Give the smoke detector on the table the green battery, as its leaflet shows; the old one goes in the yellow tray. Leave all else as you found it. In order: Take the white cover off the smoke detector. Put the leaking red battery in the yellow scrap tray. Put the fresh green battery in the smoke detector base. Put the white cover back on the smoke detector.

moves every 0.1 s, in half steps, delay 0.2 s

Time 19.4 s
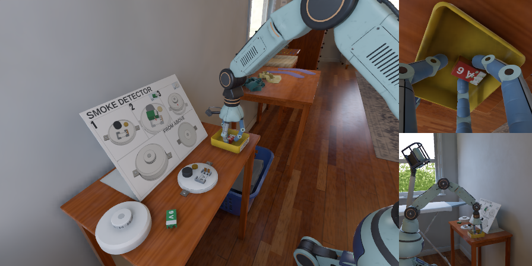C531 R524614428500600500555500584039t500463647i522507650m479508650e567499372

R488438475508496507500t500507500i500502499m500502499
R476436449514494513500t500506500
R466452425520490519500i498500500
R459472413523488524500
R455486406521484525500t500501500i499500500m501500500
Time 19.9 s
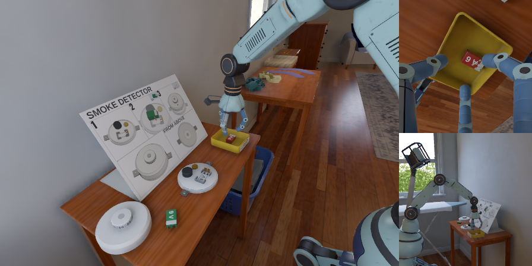C531 R521599422494600506552498585054t500465647i530517647m470517647e571489363

R455492406518480524500
R454498407514480520500
R453500405508478514500
R451502406504478507500
R452500408501478502500
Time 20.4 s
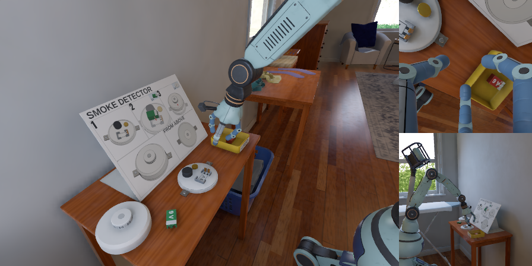C531 R508595398471593522540491591051t500467647i529517647m471517647e578478346

R451500406498478501500
R451500406498478501500
R451502406498478501500
R451502406497478499500
R451500406495478491500
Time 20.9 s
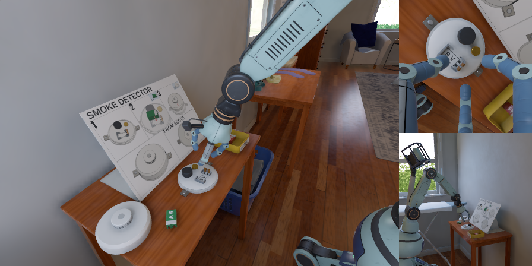C531 R494595372464592517520489597051t500467647i529517647m471517647e576477340

R449500407493478483500
R447506408492478474500
R448512410491480468500
R455524422492484466500
R465536439493488467500
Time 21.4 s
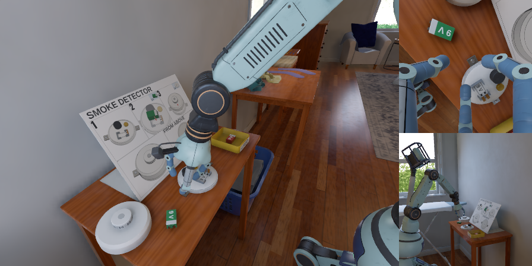C531 R481595346473596507498492600051t500467647i529517647m471517647e565481335

R477536465495492475500
R490528487497494483500
R498514497
hold
R500500500
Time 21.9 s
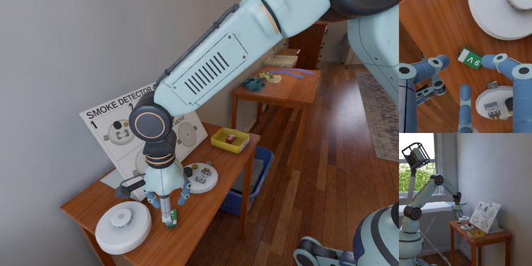C531 R473603332499600500487499599051t500467647i529517647m471517647e548494331

R501500502500500500500
R500502500
R498510501500502500500
R498520501500504500500
R498530501
R500536500
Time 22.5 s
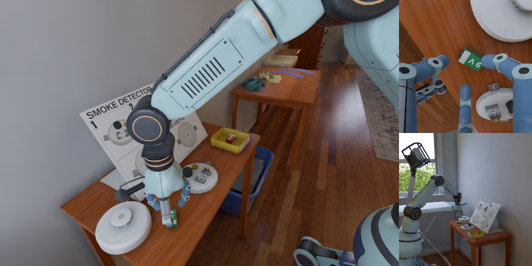C531 R473605331500600500487500599051t500467647i529517647m471517647e547495331

R500536500
R500530500
R500522500
R500514500
hold
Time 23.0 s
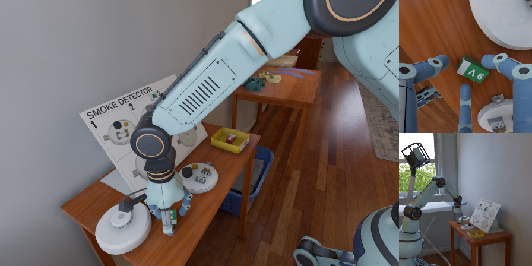C531 R473614332500600500488500599051t500467647i529517647m471517647e543499331

hold
hold
Ri490494502m510494502
hold
Ri489494500m511493500
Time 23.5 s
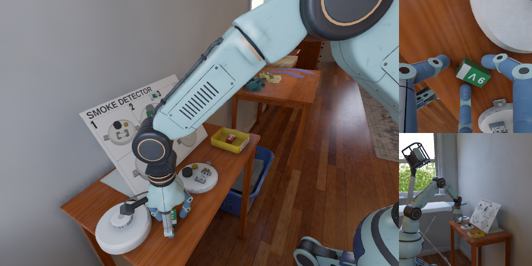C531 R473615332500600500488500599051t500467647i529517647m471517647e542500331

Ri489494498m511493498
Ri489494497m511494497
Ri485493495m516493495
Rm515496496
Ri485497496
